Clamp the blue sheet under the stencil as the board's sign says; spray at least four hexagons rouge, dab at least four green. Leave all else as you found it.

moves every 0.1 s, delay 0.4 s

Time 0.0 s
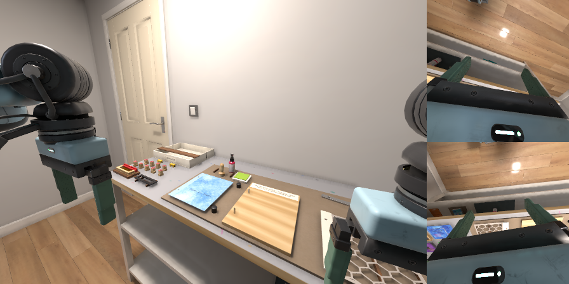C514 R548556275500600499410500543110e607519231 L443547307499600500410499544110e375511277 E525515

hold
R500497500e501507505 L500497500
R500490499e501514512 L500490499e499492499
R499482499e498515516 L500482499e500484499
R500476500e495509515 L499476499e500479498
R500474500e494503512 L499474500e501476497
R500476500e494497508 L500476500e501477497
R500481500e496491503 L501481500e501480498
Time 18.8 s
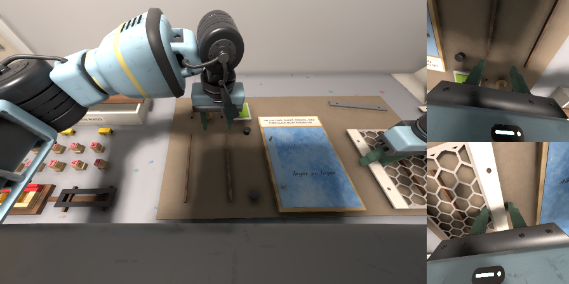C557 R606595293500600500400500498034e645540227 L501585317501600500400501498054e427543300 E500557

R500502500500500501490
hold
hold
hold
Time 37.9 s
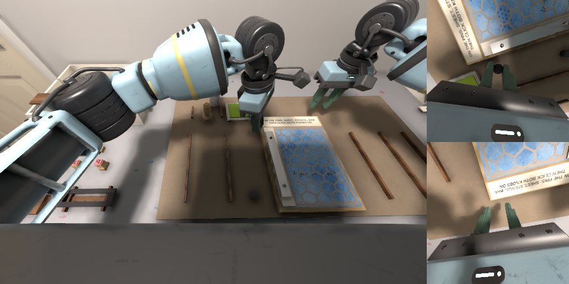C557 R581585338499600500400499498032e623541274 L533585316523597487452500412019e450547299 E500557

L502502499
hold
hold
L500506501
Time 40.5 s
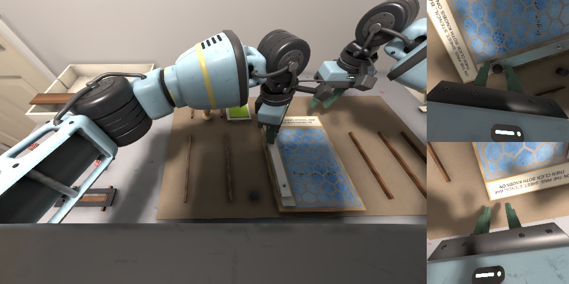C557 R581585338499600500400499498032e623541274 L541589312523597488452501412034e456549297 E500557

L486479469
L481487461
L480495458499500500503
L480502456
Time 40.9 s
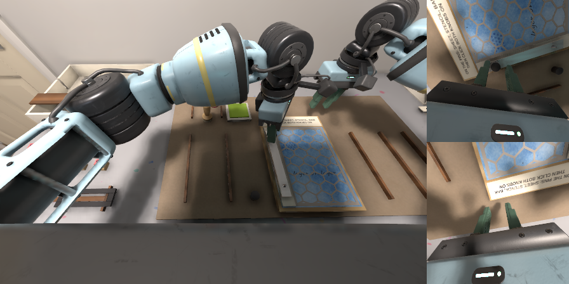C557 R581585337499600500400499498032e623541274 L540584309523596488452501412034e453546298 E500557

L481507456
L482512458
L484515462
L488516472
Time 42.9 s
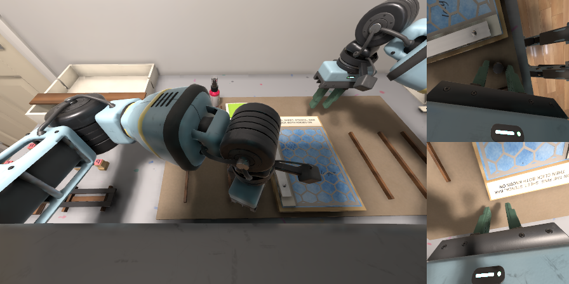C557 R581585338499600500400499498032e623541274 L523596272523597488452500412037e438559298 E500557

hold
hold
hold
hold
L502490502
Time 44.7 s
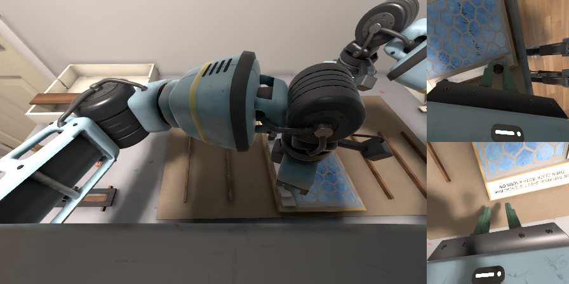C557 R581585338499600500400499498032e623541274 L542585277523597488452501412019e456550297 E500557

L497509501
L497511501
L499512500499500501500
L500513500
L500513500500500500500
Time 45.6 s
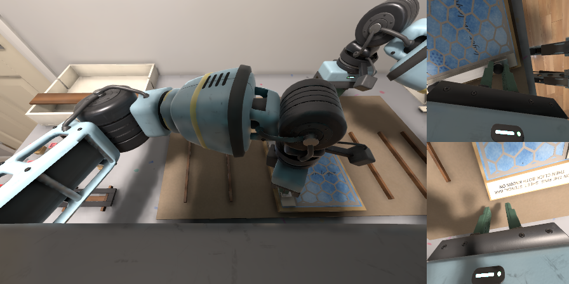C557 R581585338499600500400499498032e623541274 L541591277523596487452500412019e455554297 E500557

L501499500
L501497500
hold
hold
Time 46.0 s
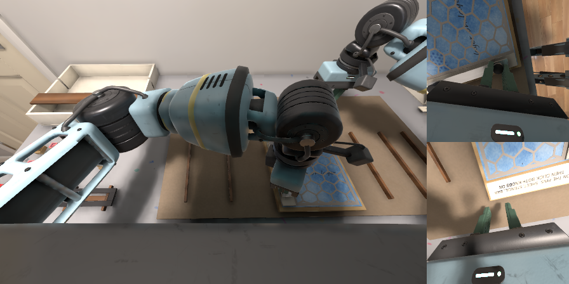C557 R581585338499600500400499498032e623541274 L541591277523596487452500412019e455554297 E500557

hold
L500499500500500500515
hold
hold
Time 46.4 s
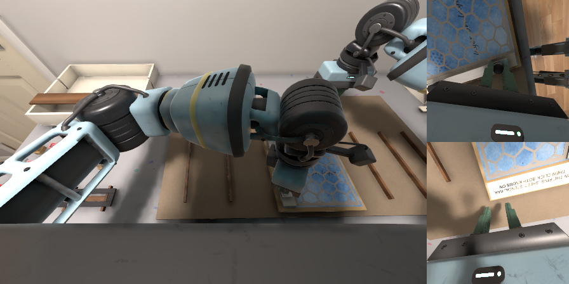C557 R581585338499600500400499498032e623541274 L541590277523597488452500412019e455553297 E500557

hold
R498500500 L500498500
R489497502500502500500 L498487499
R478493504500503500500 L495475496500499499503
R466489507500505500500 L488467488500494497500
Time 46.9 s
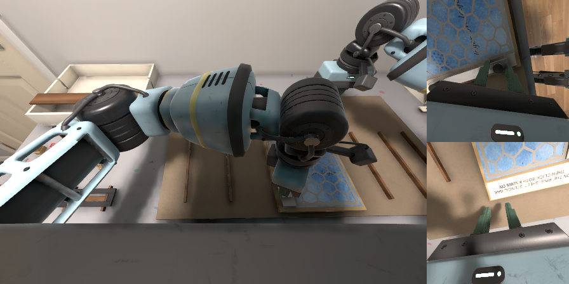C557 R581585338499600500400499498032e623541274 L541590277523597488452500412034e455553297 E500557

R457488508499506500503 L480464482500489495507
R452487508499506500500e470491524 L471466482499487493500
R452487508500506500500 L463471487499487493507
R452487509501506500500 L458478499498487493500
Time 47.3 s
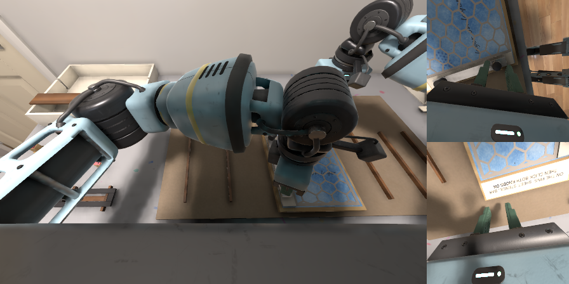C557 R575583339499600500400499502032e618540278 L540583276524596488453501412037e453549298 E500557

R452488509500506500500 L457484512498488493507
R451487509500506500500 L459489525497488493500
R451488508500506500503 L464492534497488493500
R452488508500506500500 L470496540497488493500
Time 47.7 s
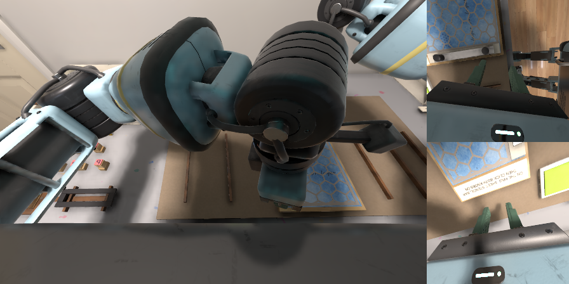C557 R555578343500600500401500511035e604537289 L526569269535593493471504404052e438546300 E500557

R453489509500506500500 L475498541497489493500
R452489509500506500500 L481499534498491495500
R452490508501506500500 L488499525499494496500
R453491508501506500500 L495499513499497498500
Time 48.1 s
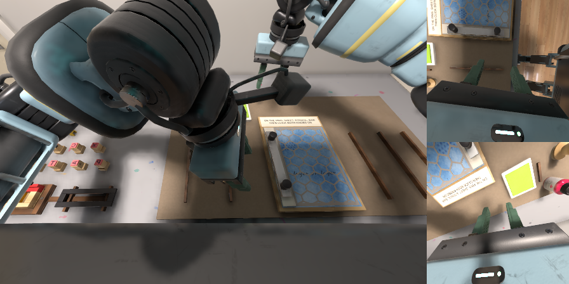C557 R534572346500600500402500520038e586534296 L510564281546589497490503401059e415551297 E500557

R456494508500506500500 L499500504
R465498506 L500500501
R476503504
R489503502
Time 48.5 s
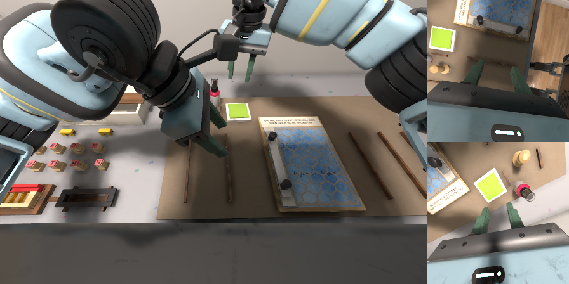C557 R513568350500600500404500529038e565530300 L502564294553585501501500400059e406555293 E500557

R497501501
hold
hold
hold
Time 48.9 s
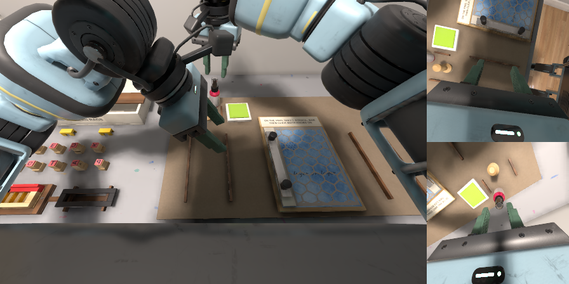C557 R499567353500600499406501533038e551528299 L502564294553585500502499400059e406555293 E500557

Le495490500
Le489478499
L500500500e486471498
Le486469497
Le489471497
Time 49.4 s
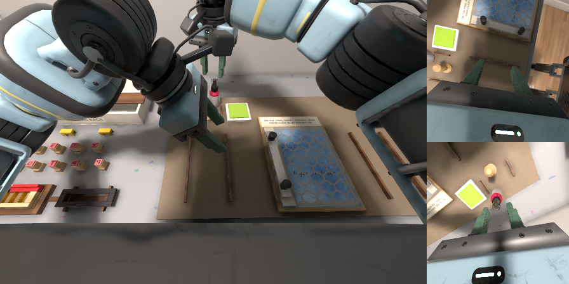C557 R499567353500600500406500533038e551528299 L502564294553585500502499400059e406553293 E500557

Le490471496
hold
hold
L500501500500500500500
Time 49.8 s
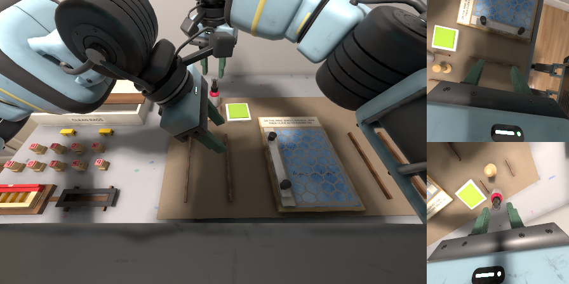C557 R499568353500600500406500533038e551529299 L502564294553585500502499400059e400541292 E500557

hold
hold
R502509501501501500500
R504519502501502500500
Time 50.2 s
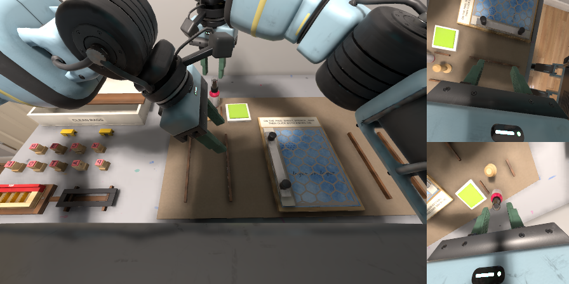C557 R499568353500600500406500533038e551529299 L502564294553585500502499400059e399537292 E500557

R504523502 L500500500
R502519501500501500500
R500511499
R499504499
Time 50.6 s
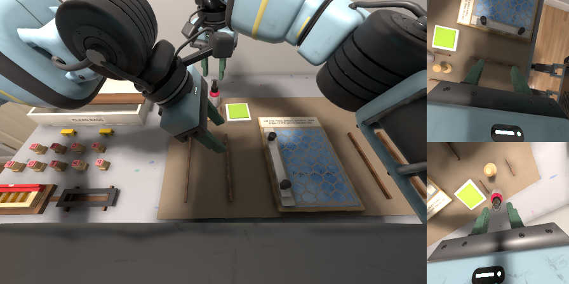C557 R500572353500600501406500534038e553531300 L502564294553585500502499400059e399537292 E500557

hold
R500500500500500500462
hold
hold
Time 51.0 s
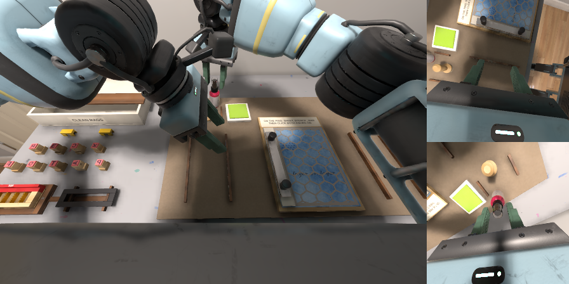C557 R500577353500600501406500535038e554534300 L502564294553585500502499400059e399537292 E500557

hold
hold
hold
R502485500 L513503500500500495500e504503502
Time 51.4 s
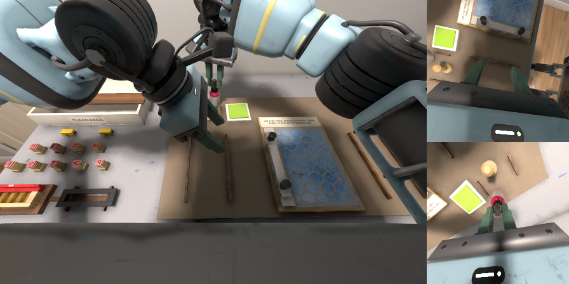C557 R500577353500600501406500535019e554534300 L502564294553585500502499400059e399537292 E500557

R505469499500499502500 L527506500501500490500
R513458496500497506500 L541509500501500486500
R522456492500496510500 L550511500500500482500
R532459489500495512500 L553512500500500481500
R538465486500495512500 L550511499500500481500
R542473483500495512500 L540508499500500485500e521528502
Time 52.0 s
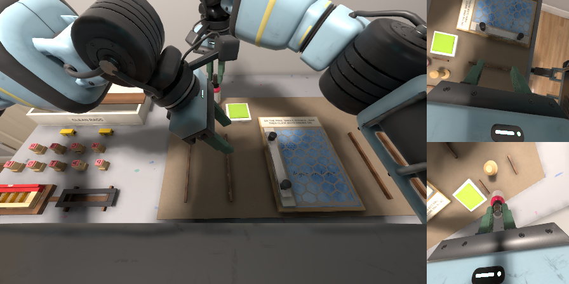C557 R502568353498600501406498534019e558529300 L510566294561579501502500400059e403541294 E500557

R544480481500495512500 L528506500501499489500e515519501
R545486479501495511500 L515503500501499494500
R546490477501495511500
R545495475501495512500
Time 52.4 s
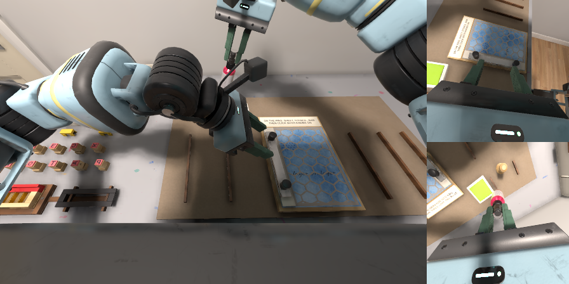C557 R516552348481598501406481527019e581527297 L531571294580560500501499400059e414555296 E500557

R544500473501495512500
R543504470501495512500e550517464
R541508467501495511500
R536513464502495511500 L500500500
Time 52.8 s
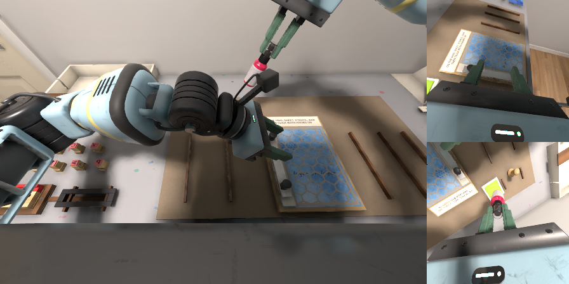C557 R536546338464593501408465519019e605533288 L537571294584554502502500400059e416557296 E500557

R529518461502495512500
R520523459502496512500
R511527457503496512500
R499529458503496511500e525502445
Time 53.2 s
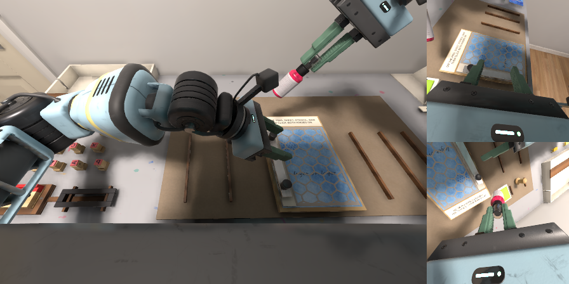C557 R553548324449586500415449512019e626541270 L537571294584554502502500400059e416557296 E500557

R488527462502496511500
R483522471502497509500
R484516481502498507500
R491508491
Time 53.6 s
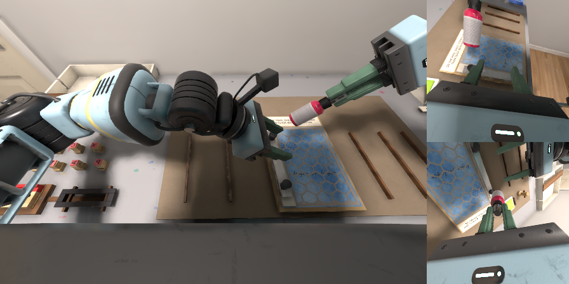C557 R561558306434575500425434504019e640545246 L537571294584554502502500400059e416557296 E500557

R497502497500499501500
hold
hold
L510504501500501500500
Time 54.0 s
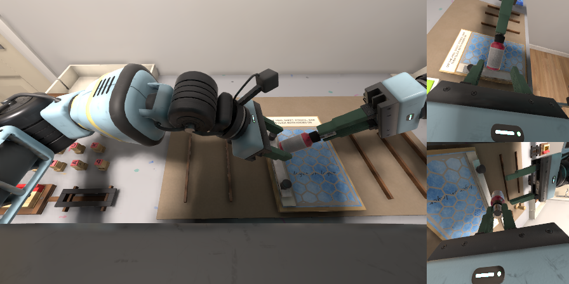C557 R554567295426567500433426500019e643545237 L537571294584554502502500400059e416557296 E500557

L520509501
L525513500500501500500
L525514500
L522514500
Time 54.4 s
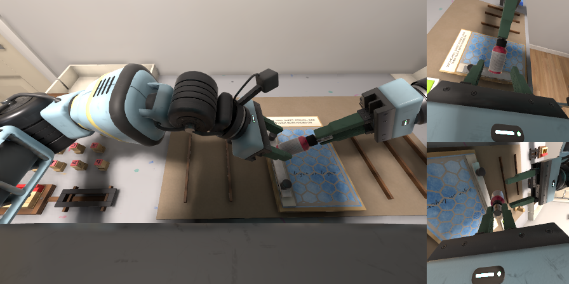C557 R554567295426567499433426499019e643545237 L537571294584554502502500400059e417557296 E500557

R500500500 L518512500
L510507501
hold
L500500500
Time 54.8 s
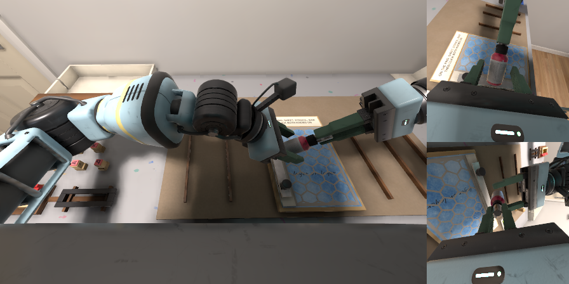C557 R554567295426567499433426499019e643545237 L548577295584554500501500400059e427561297 E500557

L500500499500500500460
L500500499500500500460
L500500500500500500460
L500500500500500500461
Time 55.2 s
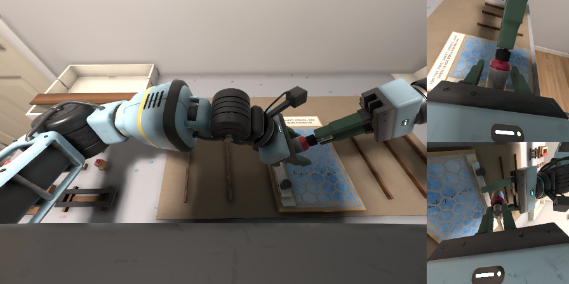C557 R554567295426567499433426499019e643545237 L551579295584554501501500400059e430562297 E500557

hold
hold
hold
hold
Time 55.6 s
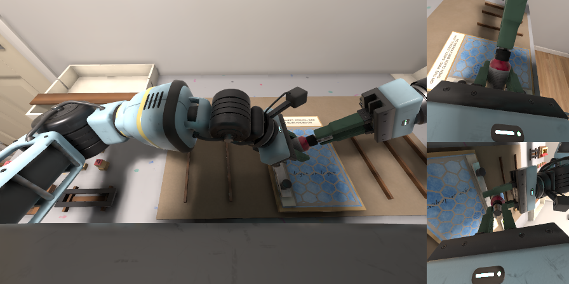C557 R554567295426567499433426499019e643545237 L551580295584554501501500400034e430562297 E500557

R504496501
R509492501
R513489501
R515487502
R511490500
R509492500
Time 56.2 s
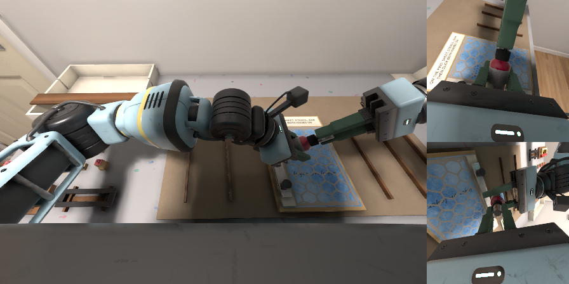C557 R555566295426567499433426499019e643545237 L552579295584554501501500400034e431562297 E500557

R506495500
hold
hold
hold
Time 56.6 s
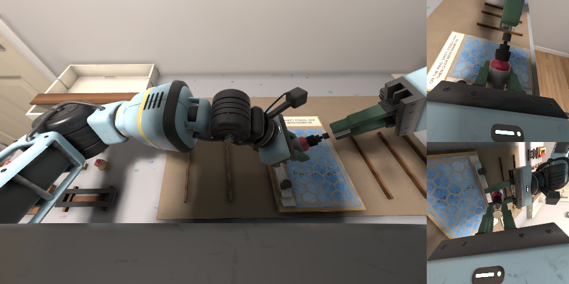C557 R560561295426567500433426499019e643542234 L551580295584554501501500400034e430562297 E500557

R500507500500500493500 L497501500500501507500
R502514500500500485500 L493503500500501514500e509474507
R504519500500500478500 L491504500500501520500
R504521500500500475500 L489505500500500524500
R503518501500500477500 L491503499500500522500
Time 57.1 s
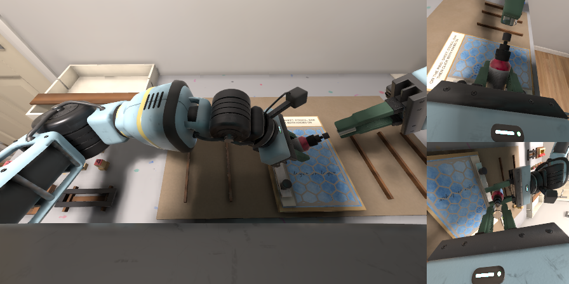C557 R561561295426568500432426499019e643543235 L551580295583555500501500400034e431561297 E500557

R501513500500500483500 L494501500500500516500
R493510499500500491500 L501498500500501508500
R486509499 L506496500
R493504499e499499503 L504496499
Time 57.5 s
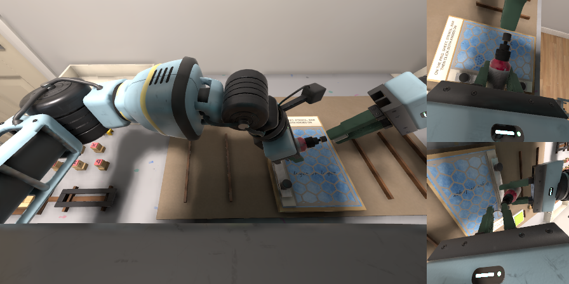C557 R562569295452588499412452499019e640546245 L547582295563578500500500400034e438547300 E500557

R503500499 L502496499
R504500499
R502502499
hold
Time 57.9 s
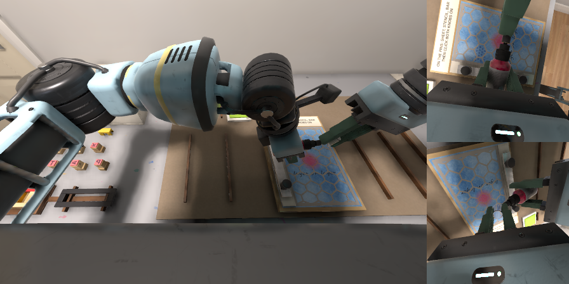C557 R561572295464593499407464499019e638546250 L546583295552585499499499400034e441544300 E500557

L501497500
hold
R500503500 L501497500500500497500
R499504500 L502498500500499496500
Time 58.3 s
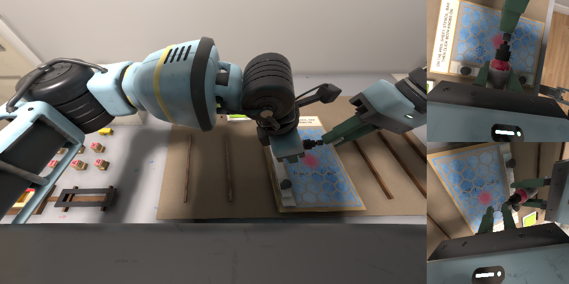C557 R563571295462593499407462499019e639545248 L546582295553585499499499400034e441544300 E500557

R492506499 L504497500
R486506499 L506496500
R494503499 L504496500
R507500498 L504497499
R522501498 L519497499
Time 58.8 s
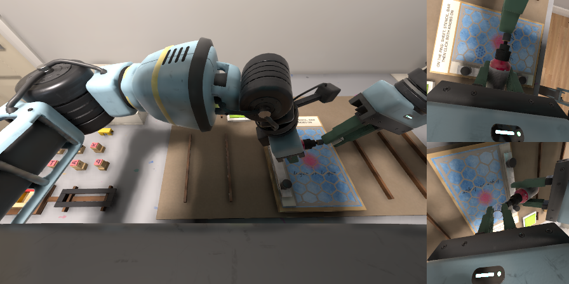C557 R563572295463593500407463499019e639546249 L546582295555584499500499400034e440545300 E500557

R532502499 L533498500
R516504500 L528498500
R495505500 L514497500
R493502500 L503497500
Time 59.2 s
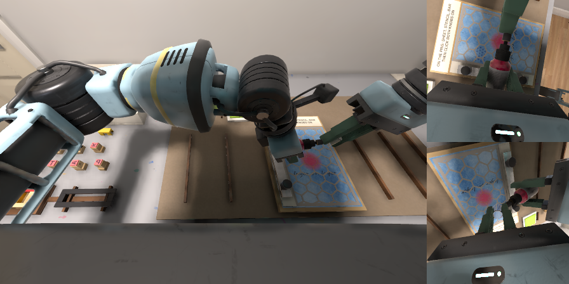C557 R564572295463593499407463499019e640545245 L547582295555583500500499400034e443545300 E500557

R501499499 L501498499
R496502498 L505497498
R488505499 L507497499
R493502500 L503498500
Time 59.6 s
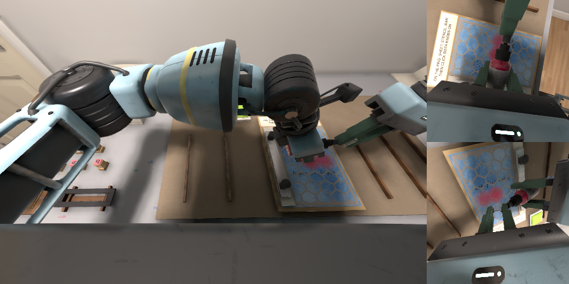C557 R571573295464593499407464499019e641544242 L555582295555584500500499400034e449544299 E500557

R501499498 L499498497
R495499487 L493498487
R485501479 L487499479
R479503483 L491498484
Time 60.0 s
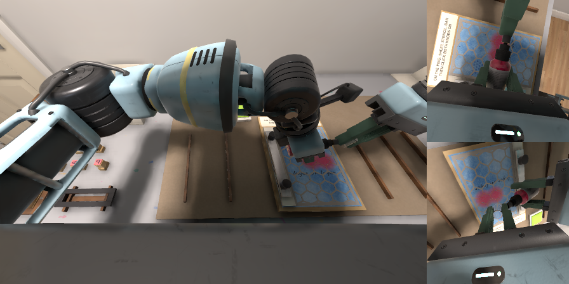C557 R571573295464593499407464499019e641544242 L555582295555584500500499400034e449544299 E500557

R480505493 L500497494
R493502499 L503498499
R502499499 L502498499
R495502499e501497498 L504498499
